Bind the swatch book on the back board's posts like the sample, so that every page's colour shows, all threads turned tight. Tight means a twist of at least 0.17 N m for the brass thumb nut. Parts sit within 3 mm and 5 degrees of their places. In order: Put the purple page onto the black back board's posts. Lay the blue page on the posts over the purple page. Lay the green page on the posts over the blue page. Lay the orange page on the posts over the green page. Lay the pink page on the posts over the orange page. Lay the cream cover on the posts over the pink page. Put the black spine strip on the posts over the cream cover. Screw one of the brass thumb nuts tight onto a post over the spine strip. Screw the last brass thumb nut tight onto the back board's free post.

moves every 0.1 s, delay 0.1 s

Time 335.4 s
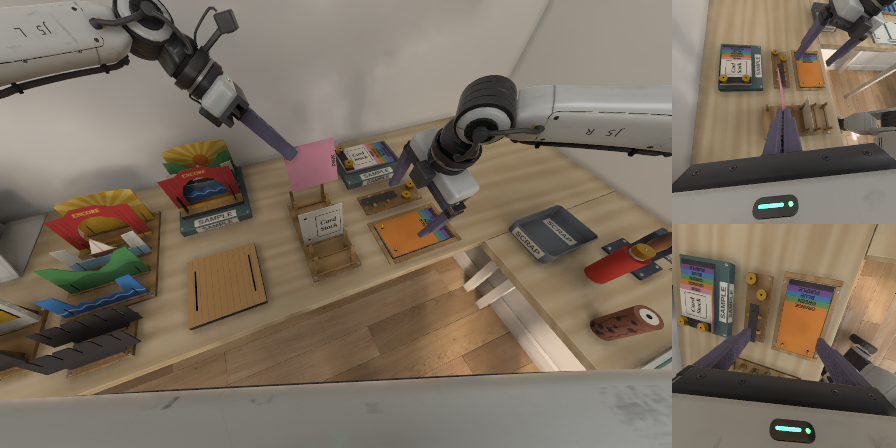C554 R545603336491596527539528412122e616527285 L484577350562578501536473411001e401520285 E498554

R484466507513497508500 L520494492485497493500
R484468507513497508500 L520500491485497493500
R485471509514497507500 L520502490484496492500
R486477511513497507500 L523503491484496492500
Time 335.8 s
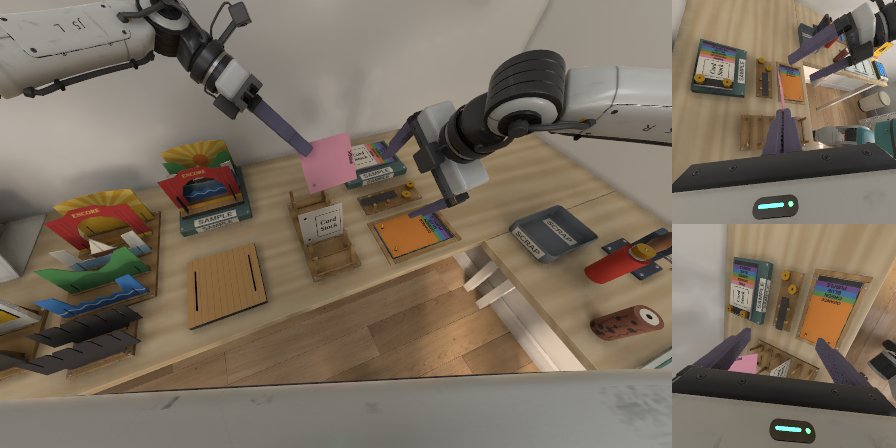C554 R538588339479587545538550422122e621525280 L493575346570570487536449422001e408523290 E498554

R487482512512496507500 L528504494485497493500
R491488511509497506500 L535505498487497494500
R495494508506498504500e503500497 L540506504490497495500e534511514
R497497505504499502500 L536505507494498497500
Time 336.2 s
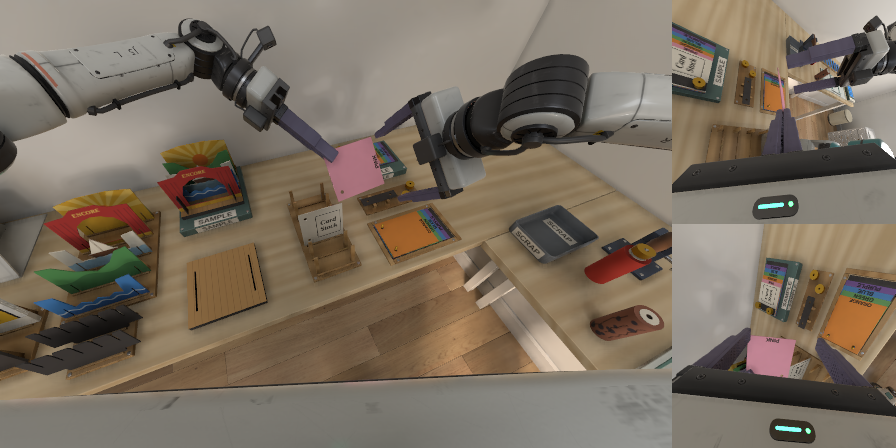C554 R533581344469576557536565433122e624526278 L507577344578558476533430437001e416530294 E498554

L525504506497499498500
L513502504
L505501502
hold
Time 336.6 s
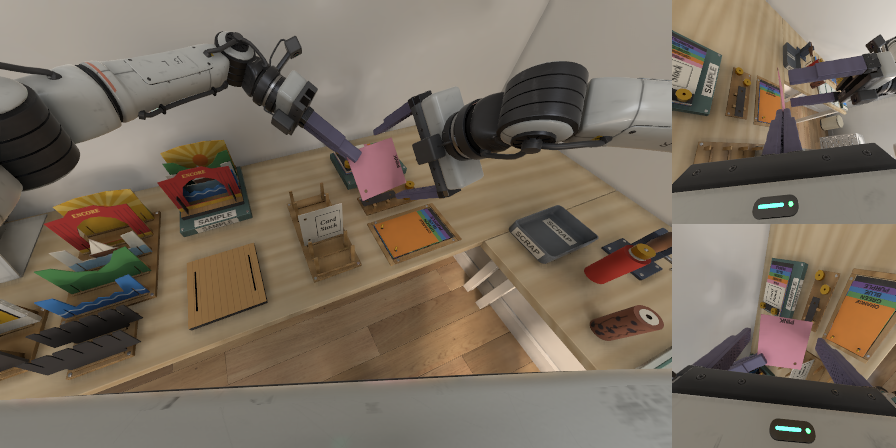C554 R533581345468574559536567435122e624526277 L516578346580555474532426441001e427533298 E498554

L500500500500500500500
hold
hold
hold
R499504503
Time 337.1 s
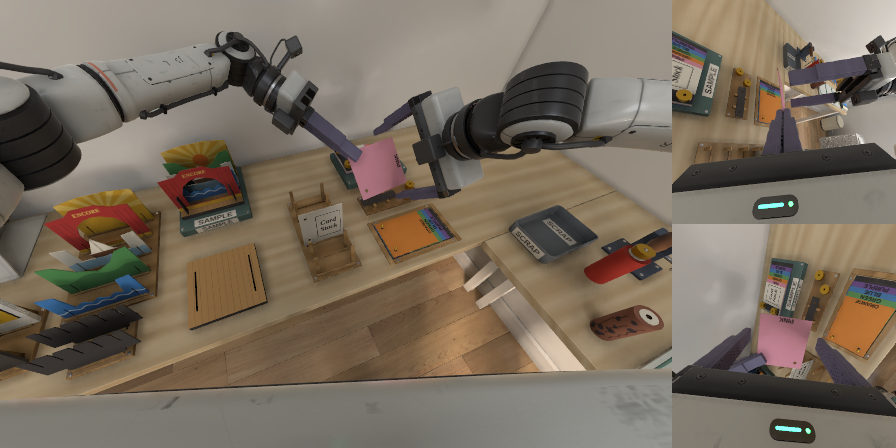C554 R533581345468574559536567435122e624526277 L516578347580555474532426441001e427533298 E498554

R497508506500501500500
R496510507 L500500500
R496509506
R498505504
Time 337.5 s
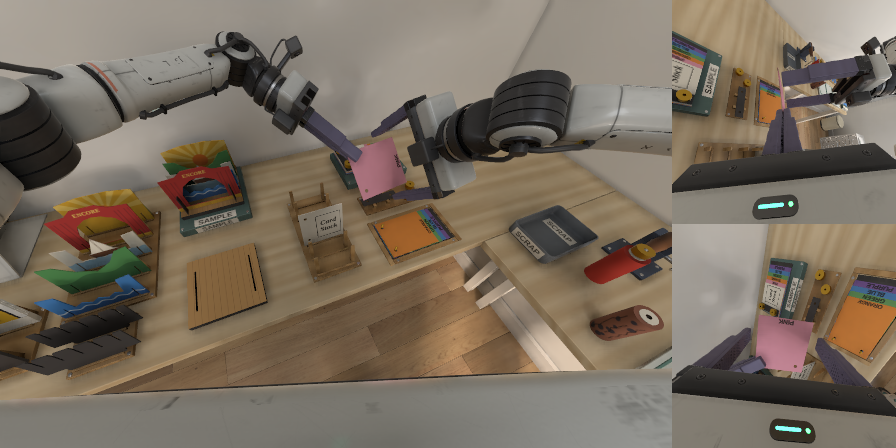C554 R532584347468574559535567435122e622527279 L516578347580555474532426441001e427533298 E498554

hold
hold
R500500500500500500475
hold
hold
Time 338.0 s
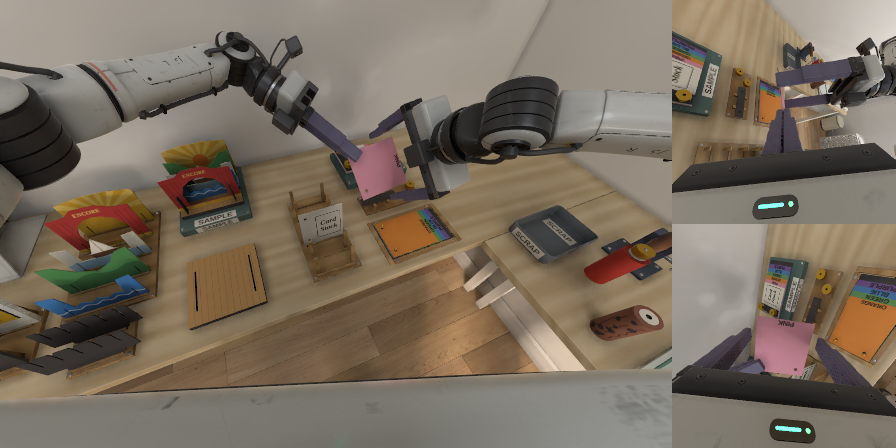C554 R532585348468574559535567435122e622527280 L516578347580555474532426441001e427533298 E498554

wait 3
R500500500500500500497
hold
hold
L500500500500500500521
hold
hold
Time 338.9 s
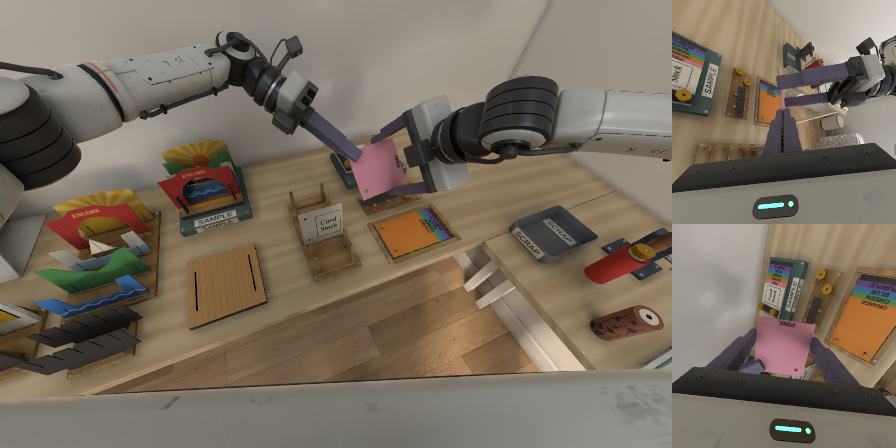C554 R532585348468574559535567435100e622527280 L516578346579555474532426441001e427533298 E498554

hold
hold
hold
R501501499499500500500 L496498501
R503504497497501499500 L490494503
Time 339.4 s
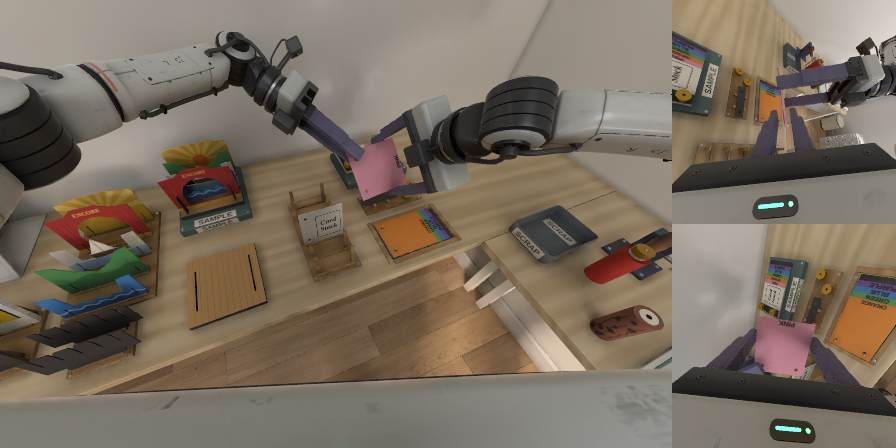C554 R532585348468574559535567435100e622527280 L516578346579555474532426441022e427533298 E498554

R508510495494502496500 L481494500503500502500
R512517492490502494500 L472498492509502504500
R514522490486503492500 L467505485514503506500
R516523488485503491500 L469511481516504508500
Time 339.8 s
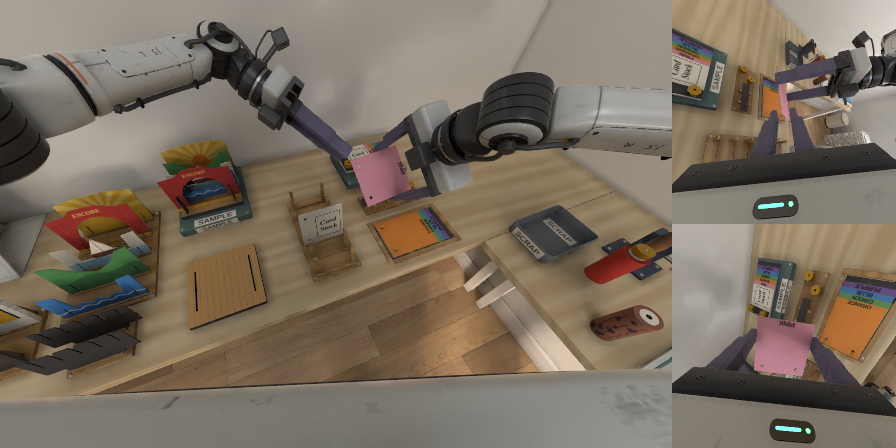C554 R535589346473581553537559428100e621527281 L509577346578559477534431436022e420530296 E498554

R517524488485503491500 L471514479516504508500
R517524488485504492500 L472514478516504508500
R516523487484504491500 L472513478516504508500
R517522487485503491500e487498511 L473513479516504508500e470486473
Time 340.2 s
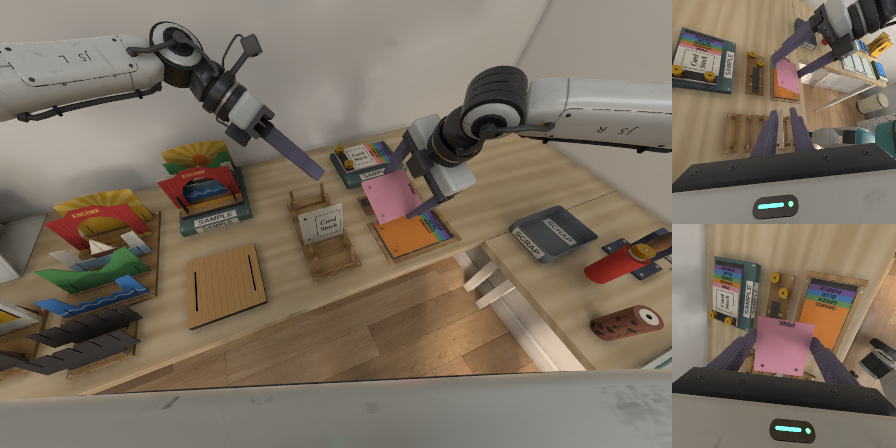C554 R542600341487593533539536415100e617527285 L495582337569572490537453419022e401524286 E498554

R517523487485503491500 L475515480516504508500e474487474
R517522487485503492500 L478518480515504508500
R514522489487503493500 L487518485512503506500
R509523493492502495500 L499517493506502503500
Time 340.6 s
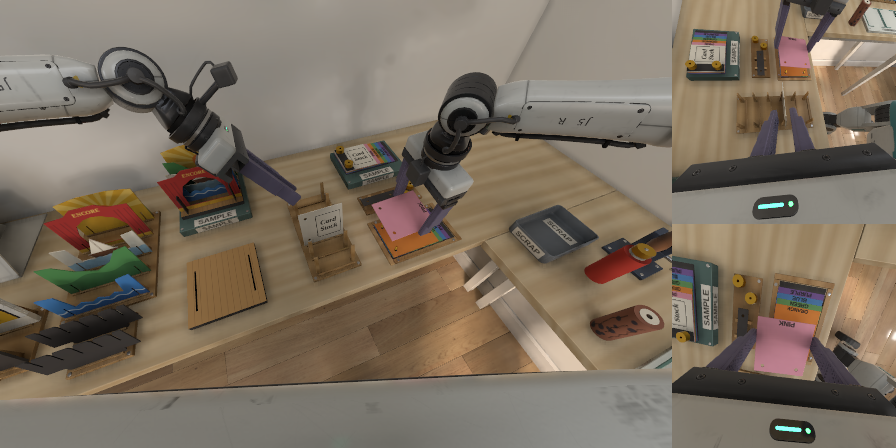C554 R549610335500599510537509408100e611527289 L484589328560580506536480409022e389519275 E498554

R504520497 L504513498502501501500
R502513499499500499500
R500506500
hold
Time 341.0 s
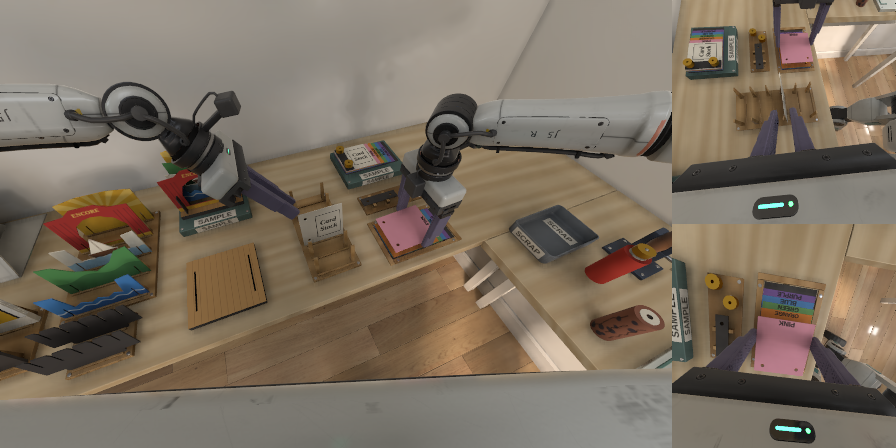C554 R552618333505600502536500407100e608530291 L484594326558581510535486407022e388519274 E498554

hold
L501500500
hold
hold
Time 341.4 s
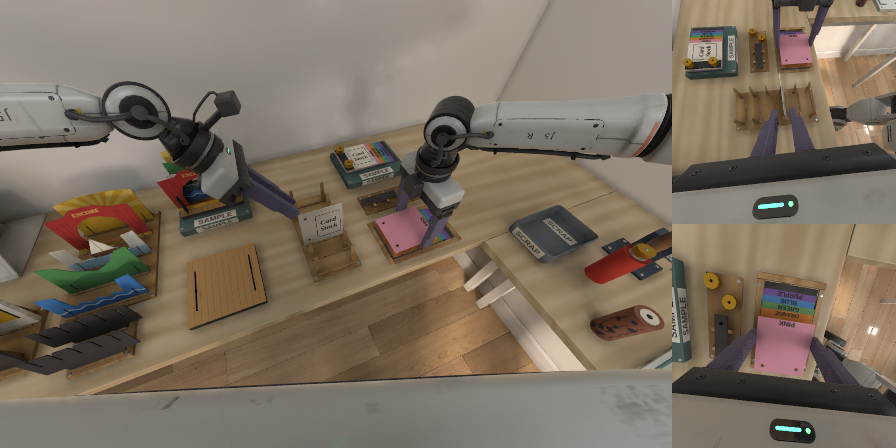C554 R552618333506600502536500407100e608531292 L484594326558581510535486407022e389519274 E498554

hold
R501503500 L503504501
R501507500 L506510501
R500509500 L511516502
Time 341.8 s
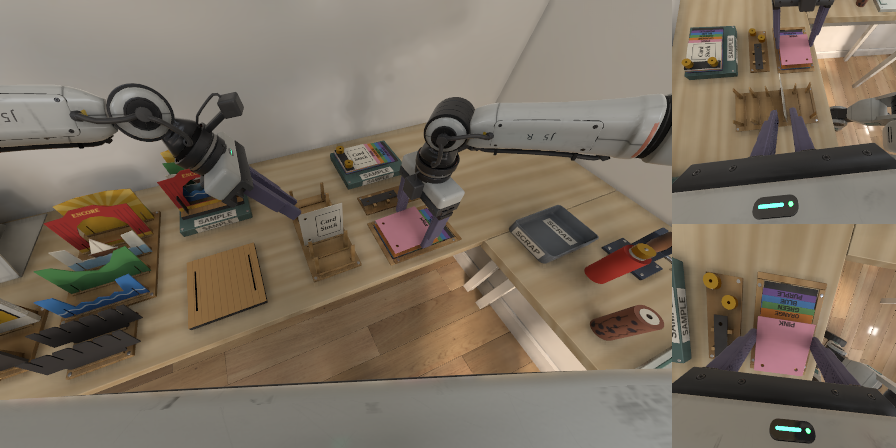C554 R552619333506600502536500407100e608531292 L485595327558581510535486407022e389520275 E498554

R500509500 L513518503
R500507500 L511515502
R500505500 L508511501
L504506500
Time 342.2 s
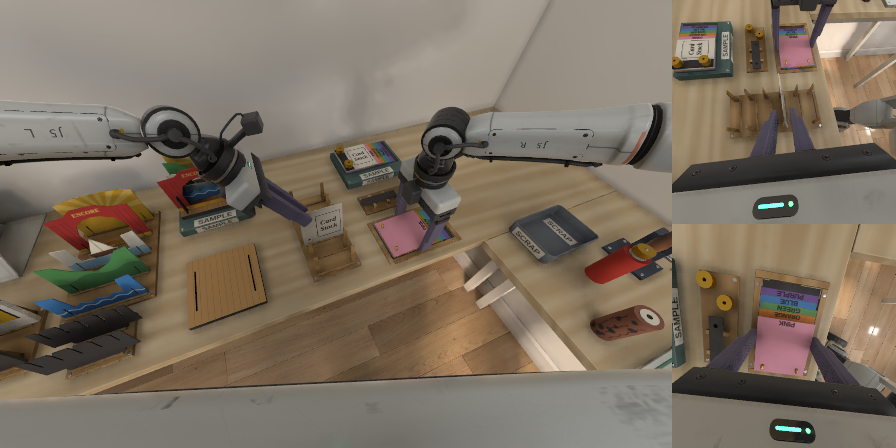C554 R552623333506600502536500407100e608533292 L490602327558581510535486407022e393522279 E498554

R500501500 L501502500
hold
hold
R500500500500500500522 L500500500500500500478
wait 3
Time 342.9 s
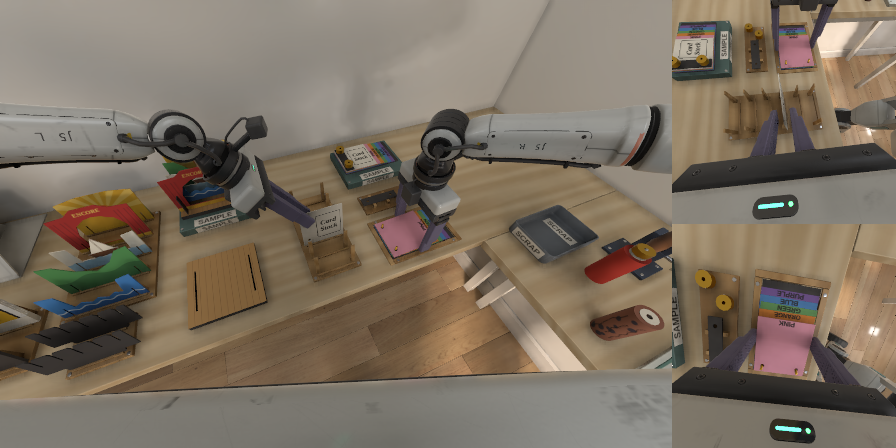C554 R552623333506600502536500407100e608533292 L491603327558581510535486407022e394522280 E498554

hold
hold
R500497500501500501500 L500497501
R499492501502500501500 L499491502
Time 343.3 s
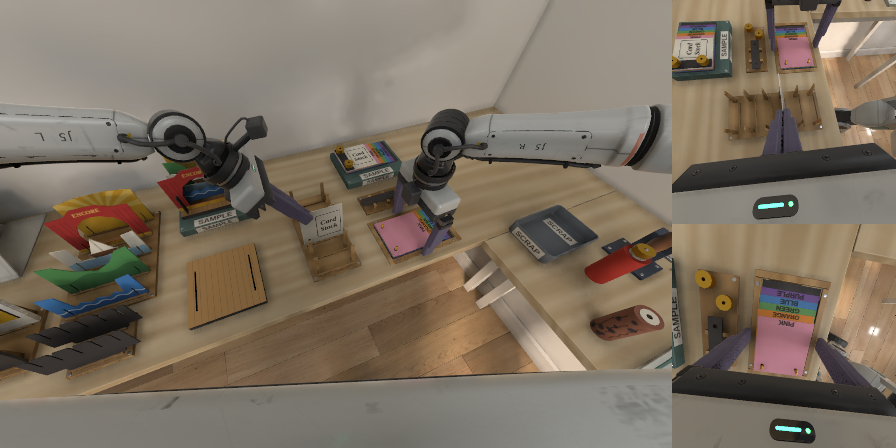C554 R552623333506600502536500407122e608533292 L491603327558581510535486407001e394522280 E498554

R497483502505499503500 L499480503499500500500
R494473503508498505500 L500468506498500499500e500487497
R491467505511497506500 L502458508497499498500
R488466506512497507500 L503454510495499498500
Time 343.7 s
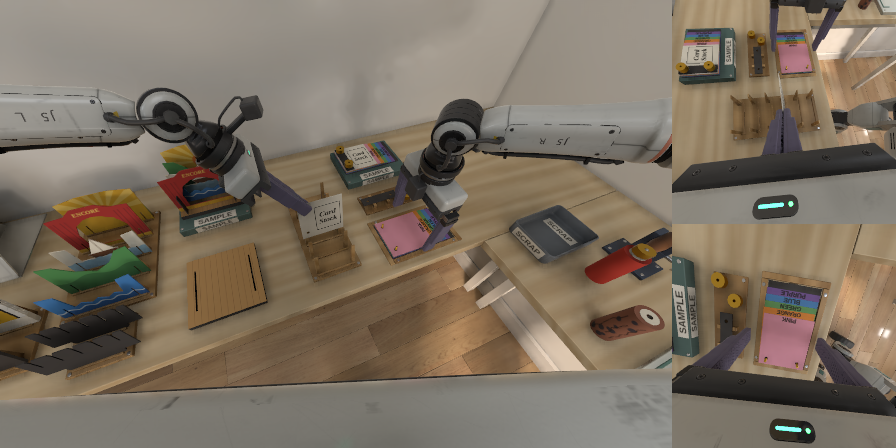C554 R551616334501600510537509408122e612530289 L490594329558581508535484408001e394519279 E498554

R485466507513497507500 L505458512491498497500
R484466507513497508500e512489488 L509467514488497494500
R483467506513497508500 L512481514486497493500
R484466506513497508500 L514493513485497493500
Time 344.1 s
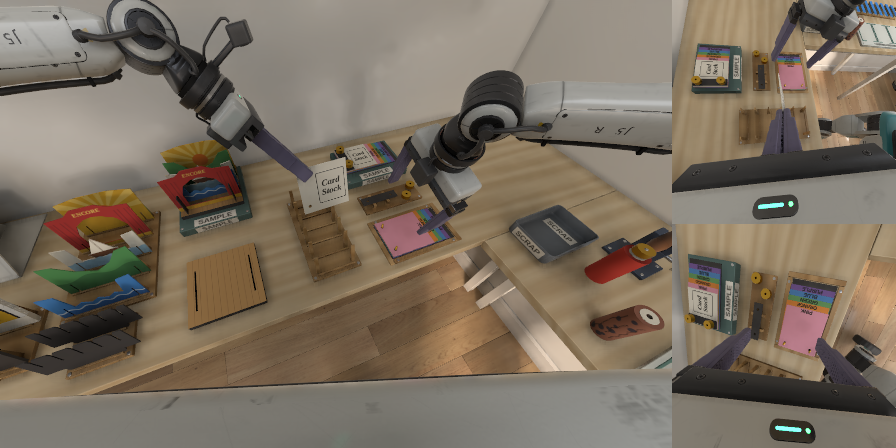C554 R544601337489595529539531414122e618525284 L493576334563578500537471412001e397516281 E498554

R484468508513497507500 L514500513485497493500
R485472510514497507500 L513502513485497492500
R486477511513497508500 L514503513485496493500
R488482512512497507500 L517503514485496493500
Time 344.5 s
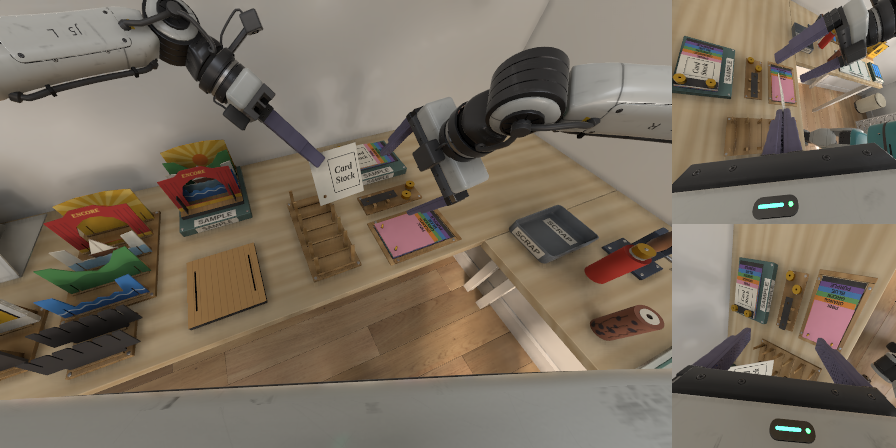C554 R537587340477585548539553424122e622524279 L499575340571569485536447423001e406523289 E498554

R492488511509498506500 L524504513487497494500
R494494508506498504500 L533507511489497495500
R497498504504499502500 L533507508492498496500
L524505505496499497500
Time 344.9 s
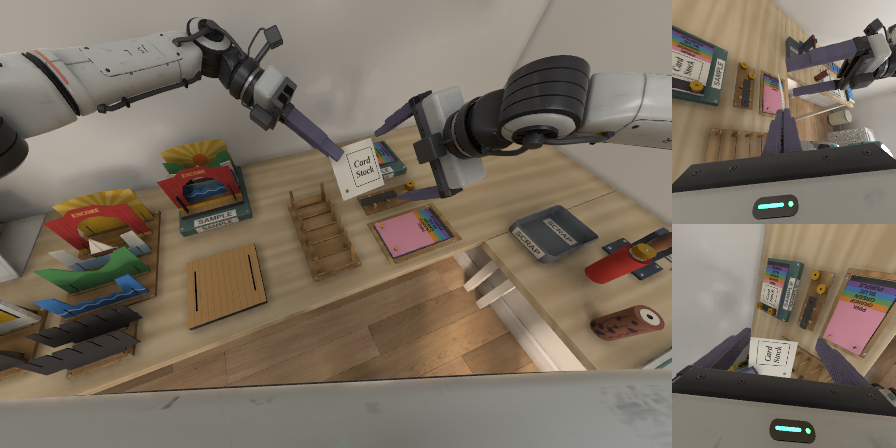C554 R533581345469575558536566434122e624525277 L509577345578558476533429438001e421531296 E498554

L513502503498499499500
R500500500
L501500500
hold
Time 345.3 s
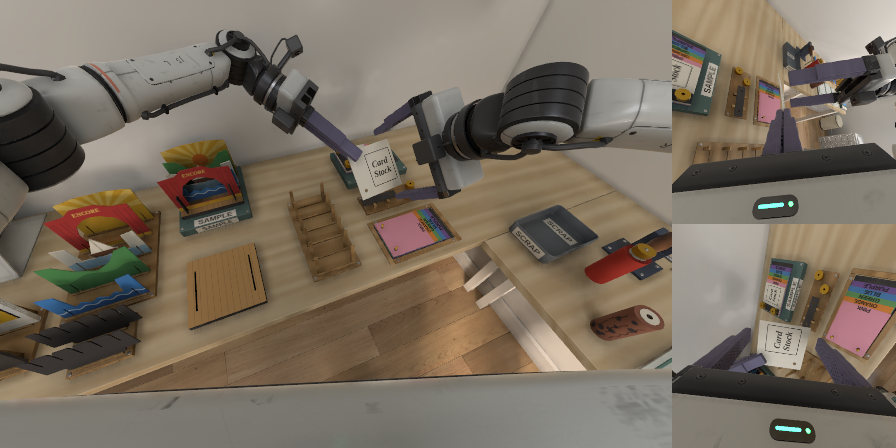C554 R533581345468574559536567435122e624526277 L516578346579555473532425442001e428533298 E498554

hold
hold
R498503503
R496507506499500500500
R496510507499501500500
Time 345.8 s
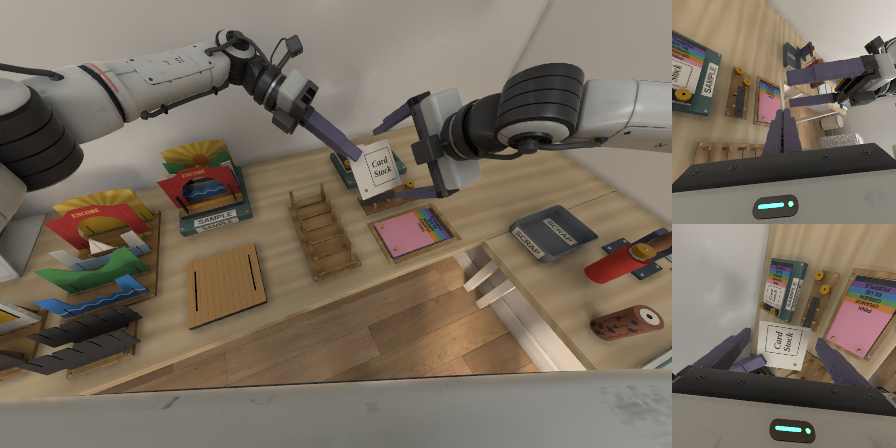C554 R533582346468574559536567435122e624526278 L516578346579555474532426441001e428533298 E498554

R496509506
R497505503 L500500500
R499501501500500501500
R500500500e500496499
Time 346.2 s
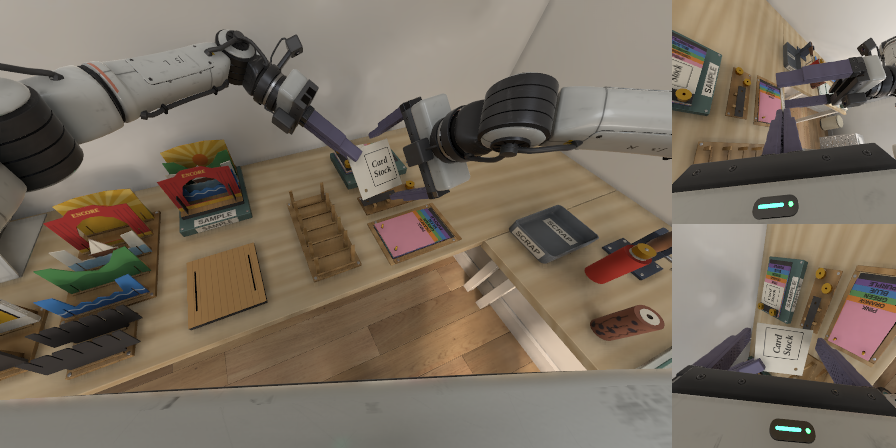C554 R531585348469575559535567434122e621527280 L516578346579555474532426441001e428533298 E498554

R500500500500500500475e500496500 Le499497500
hold
hold
hold
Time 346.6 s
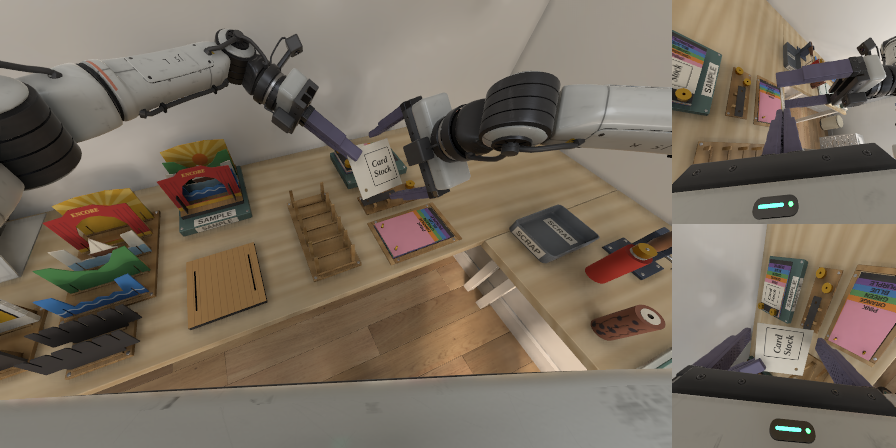C554 R531584348468574559535567434122e622526280 L516578346579555474532426441001e428533298 E498554

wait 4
R500500500500500500497 L500500500500500500521
hold
hold
hold
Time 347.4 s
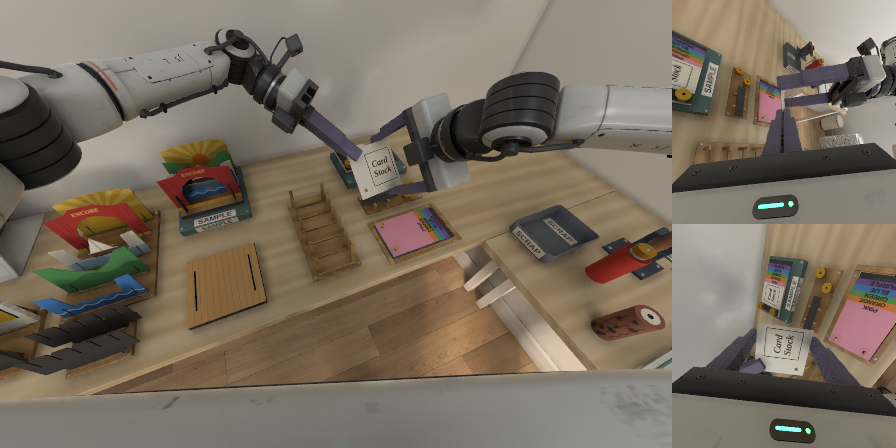C554 R531584348468574559535567434100e621526280 L516578346579555474532426441001e428533298 E498554

hold
hold
R501502499499500499500 L497498501
R504505498497501498500 L491494503
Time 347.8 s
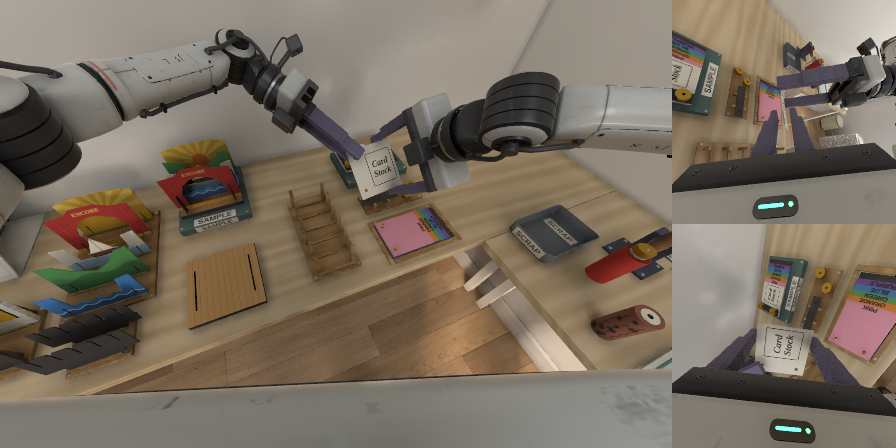C554 R531584348468574559535567434100e621526280 L516578346579555474532426441022e428533298 E498554

R507510496493502497500 L480491499503501501538
R511517492489502495500 L468489490508503503500
R515521489487503492500 L460491481512504505500e453476481
R517523488486503491500 L459494473514505507500e450475475
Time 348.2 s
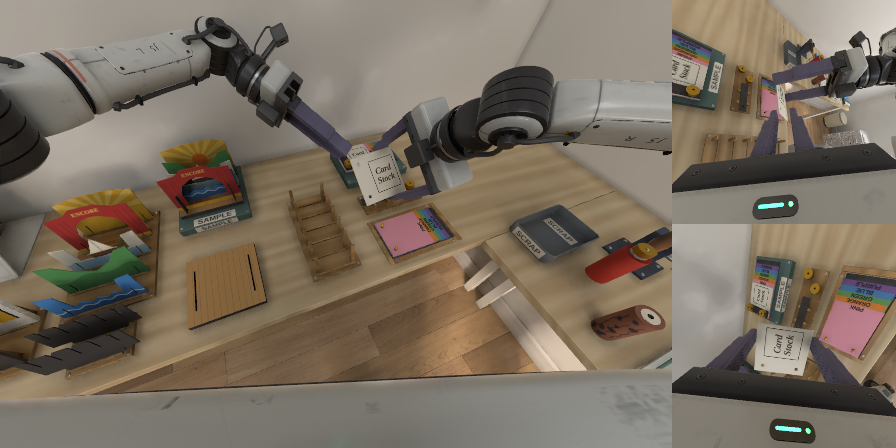C554 R534589346473582551536558427100e620525281 L508574345578558476533430437022e420529296 E498554

R517523488485503491500 L460497470515506507500e454479472
R517524488485503491500 L462498471514507507500e459485470
R517523488485503491500 L469498476511506506500e469489474
R517523487485504491500 L480498483508504504500
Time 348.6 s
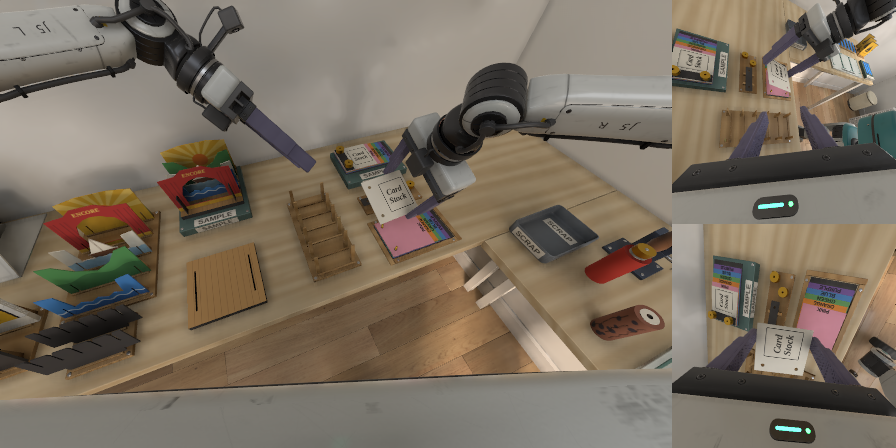C554 R542600341487594532539535415100e616525285 L490573333570570485533450420060e399520283 E498554

R517523487485504491500 L489499490504502503500
R517523487485503492500
R514523490488503493500 L500500499500501500500
R509523494492502495500
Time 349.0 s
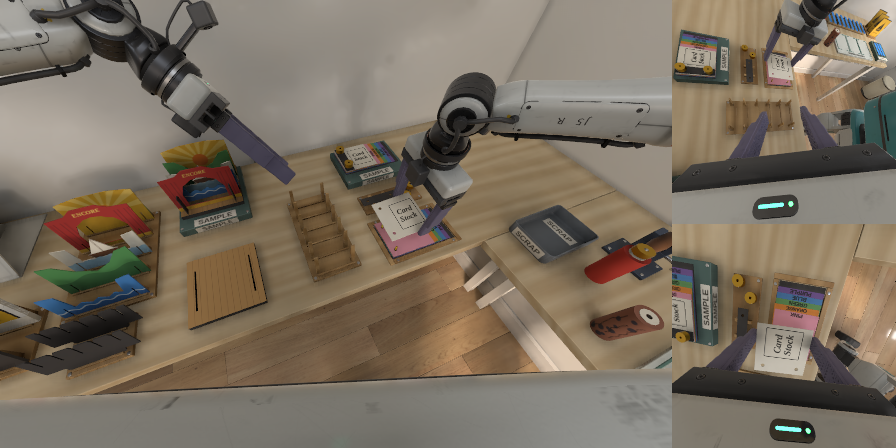C554 R549610335501600510537509408100e611527289 L484572328566574489533458415060e393518278 E498554

R504519497 L500500500
R501512499
R500506500500500500500
R500502500
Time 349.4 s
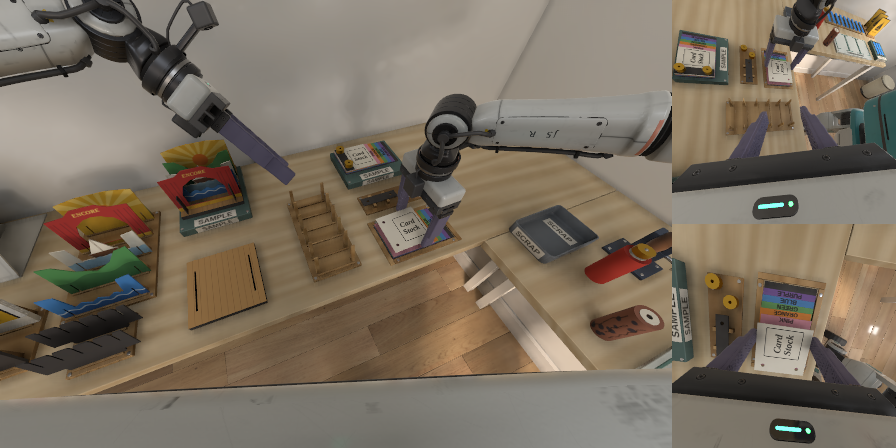C554 R552618333505600502536500407100e608530291 L484572328566574488532458415060e393518278 E498554

hold
hold
R500503500
R500506500
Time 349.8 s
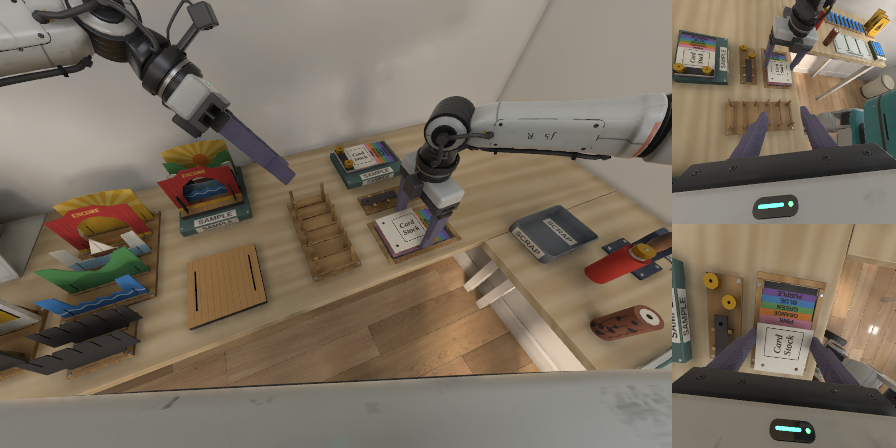C554 R552619333505600502536500407100e608531292 L484572328566574488532458415060e393518278 E498554

R500508500
R500508500
R500507500
R500504500
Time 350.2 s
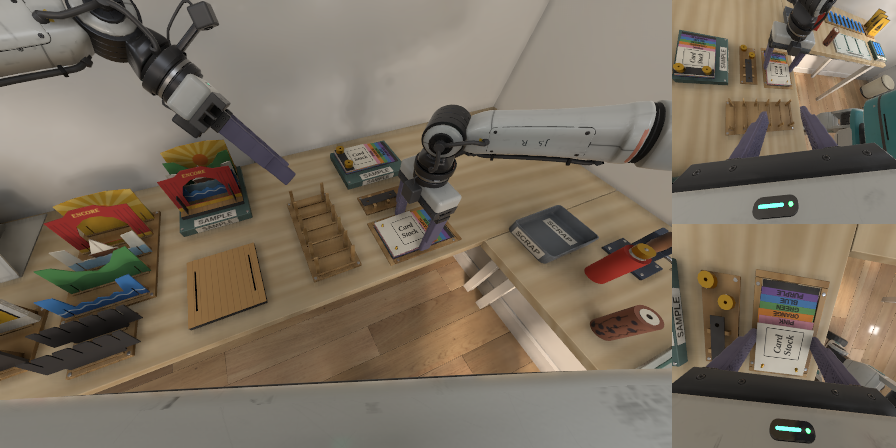C554 R552622333505600502535500407100e608532292 L484572328566574488532458415060e393518278 E498554

R500502500
hold
hold
R500500500500500500518
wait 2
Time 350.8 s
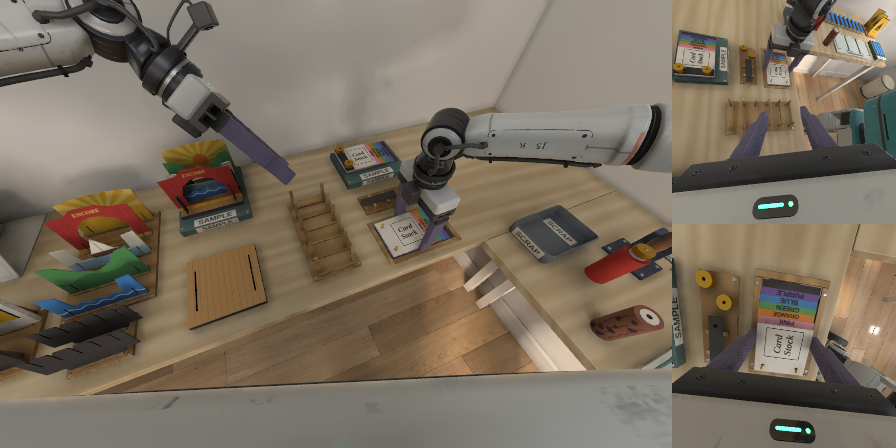C554 R552623333505600502536500407100e608533292 L484572328566574488532458415060e393518278 E498554

hold
hold
hold
R500499500
R500494500
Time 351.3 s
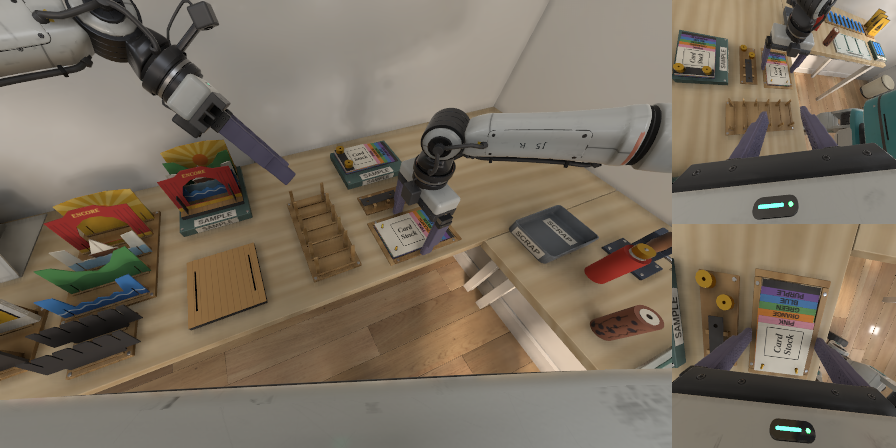C554 R552623333505600502535500407118e608533292 L484572328566574488532458415060e393518278 E498554

R499487502500500500460
R493481511500500501460
R485480522499500501460
R478488533499500502500
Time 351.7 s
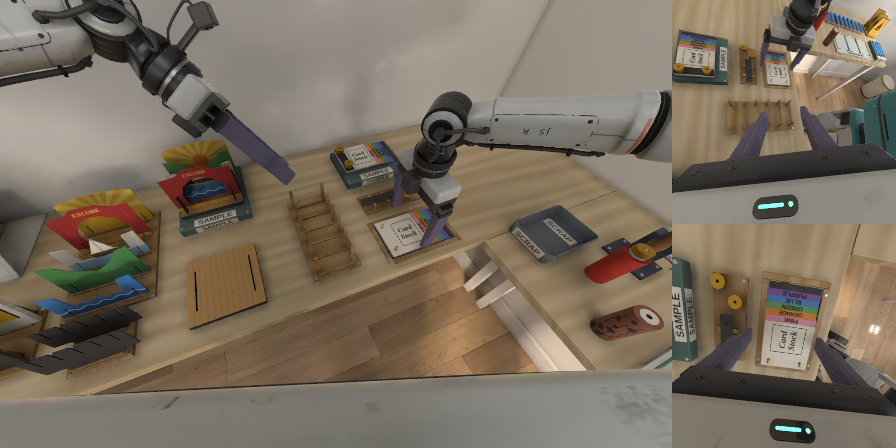C554 R550617336504600502535500406106e607531292 L484572328566574488532458415060e393518278 E498554

R475498539500500502460
R474503539500500502465
R476503535500500502500
R483503526500500502500
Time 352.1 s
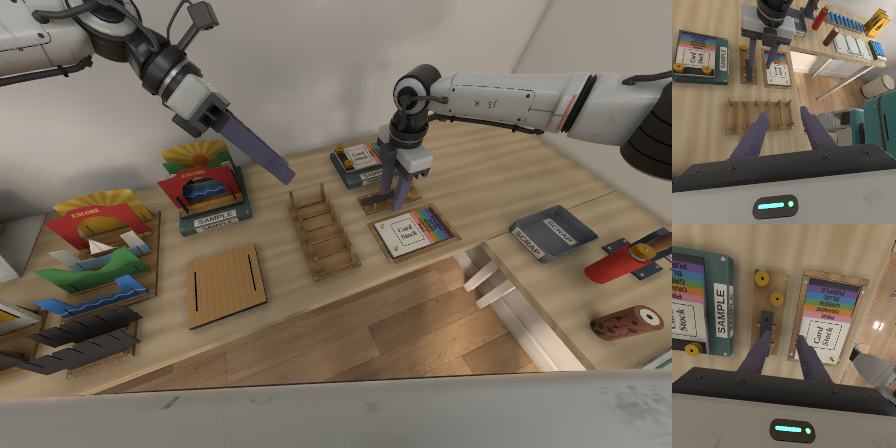C554 R539615352501600500535499406042e592533300 L484572328566574488532458415060e393518278 E498554

R490502517
R495501508
hold
hold
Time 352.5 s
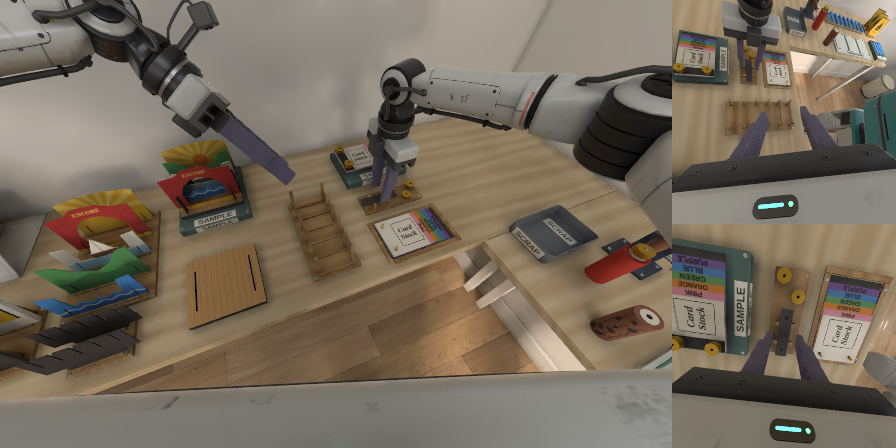C554 R535616359500600500535500407042e583535303 L484572328566574488532458415060e393518278 E498554

hold
hold
R501506500
R501512501
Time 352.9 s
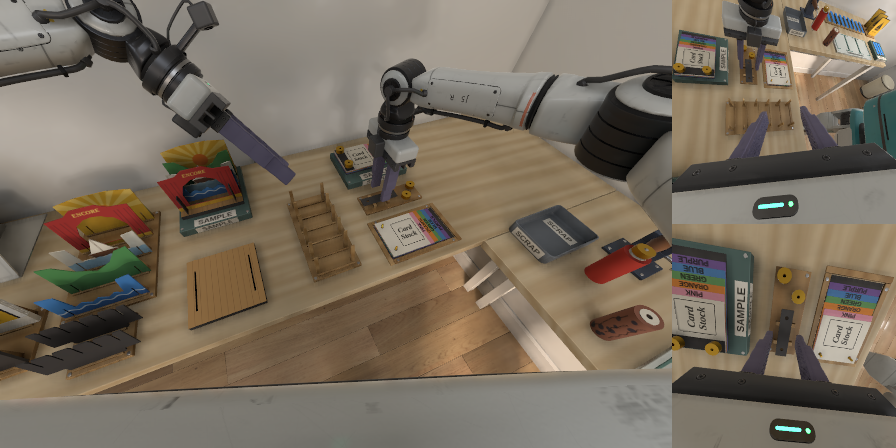C554 R535616359500600500536500407042e583535303 L484572328566574488532458415060e393518278 E498554

R500514501
R499512500
R500508500500501500500
hold
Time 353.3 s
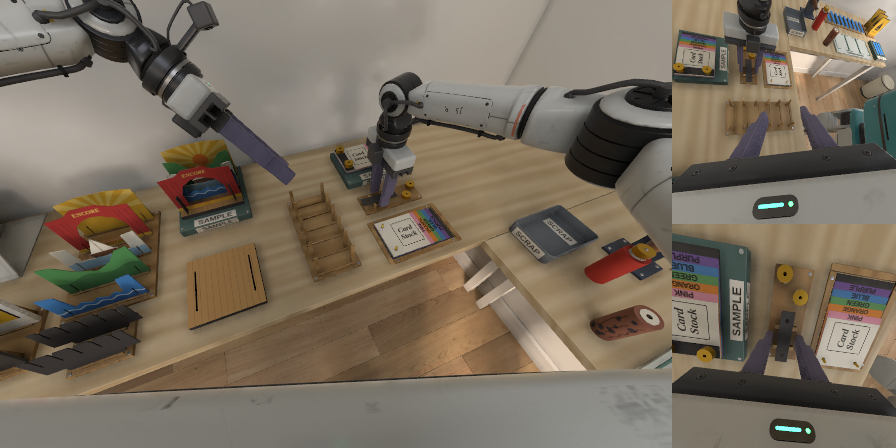C554 R535622359500600500535500406042e582538303 L484572328566574488532458415060e393518278 E498554

R500500500
R500500499500500500476
R500500500
hold
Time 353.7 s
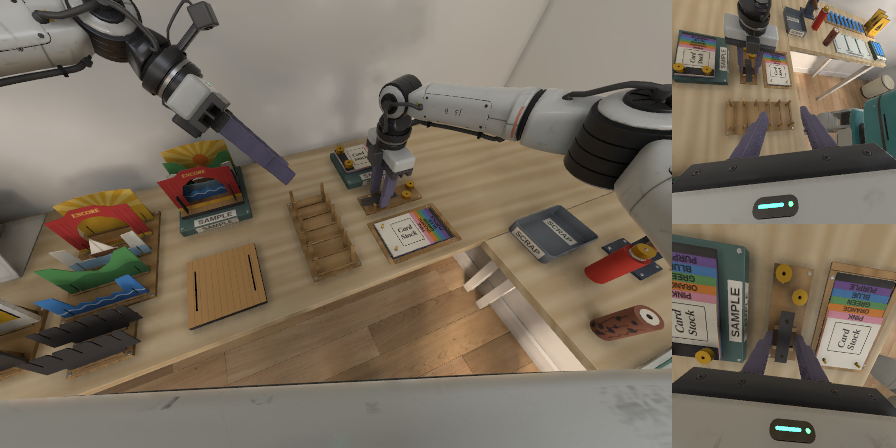C554 R535622359500600500535500406042e582538303 L484572328566574488532458415060e393518278 E498554

hold
hold
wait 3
R500493500500498500500
R500486499500496500500e502488500
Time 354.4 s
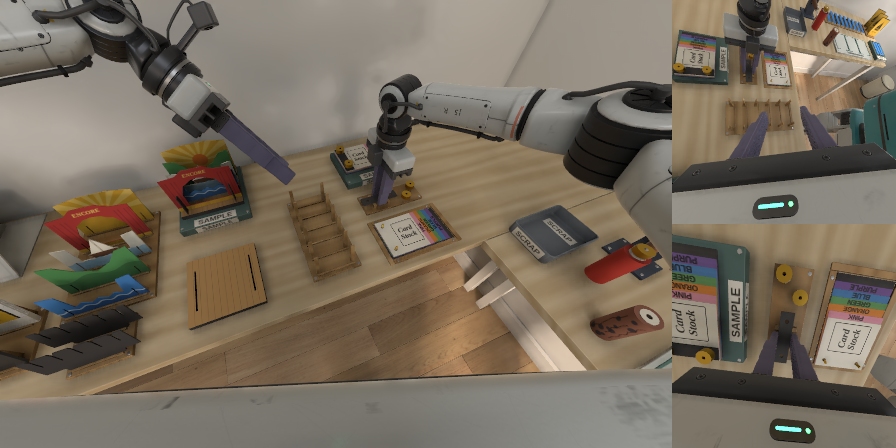C554 R535622359500600500535500406023e582538303 L484572328566574488532458415060e393518278 E498554

R501483495500491500500e506485500
R501484490500484500500e511491498
R502490485500477500500e513494497
R502496482500473500500
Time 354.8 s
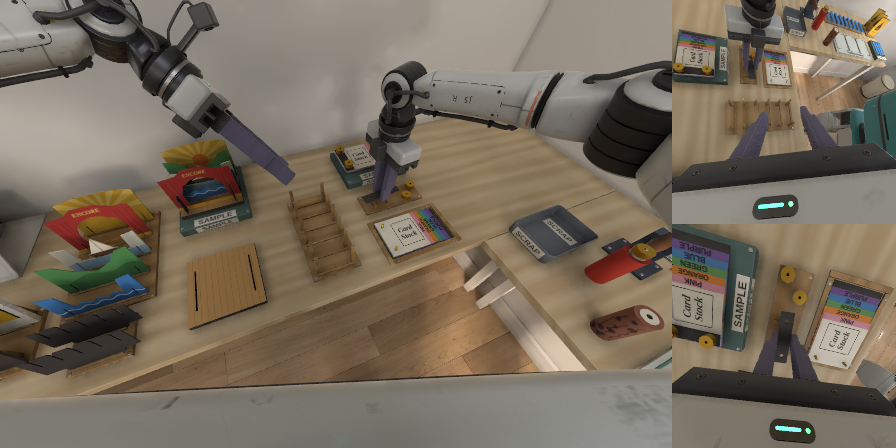C554 R536615357500600500548500412023e585533302 L484572328566574488532458415060e393518278 E498554

R502499480499472500500
R501500480499472500500
R501500480500472500500
R502500480500473500500
